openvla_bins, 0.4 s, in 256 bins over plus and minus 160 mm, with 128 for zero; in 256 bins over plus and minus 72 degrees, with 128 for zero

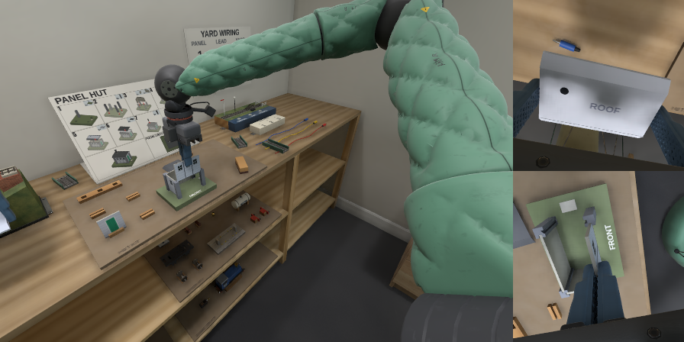R -200 -30 653, -3 84 55, 74 39 -56, 2. L -517 108 404, 12 88 46, 68 -41 61, 105. Camera 481, 1 -83 -56

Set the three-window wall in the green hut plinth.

127 144 138 129 129 127 0 128 128 128 128 128 128 221
